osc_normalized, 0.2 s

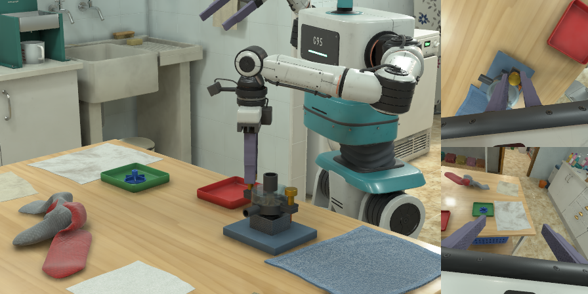R 300 -361 394, 84 7 -54, 14 -98 10, 128. L 481 300 131, 0 0 -100, -51 -86 0, 27. Base. Camera 1131 1721 668, -36 -89 -29, -93 38 -1

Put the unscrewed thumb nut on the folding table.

[0.000, 0.000, 0.000, 0.000, 0.000, 0.000, -1.00, 0.000, 0.000, 0.000, 0.000, 0.000, 0.708, 0.71, 0.000, 0.000, 0.000]
